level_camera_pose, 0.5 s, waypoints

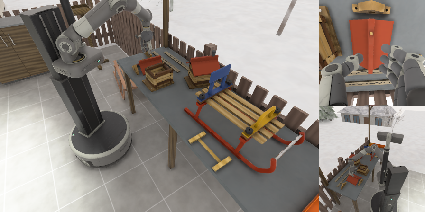R -113 693 1419, 0 100 0, -41 0 91, 42, tips 0 -34 176, 30 31 178, 0 32 178, -30 32 178. Base. Camera 867, -1 69 72, 100 2 0
R472673605500600500459500591042t500500500i500500500m500500500r500500500 B500500500

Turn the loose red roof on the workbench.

R475673605500600500457500590043
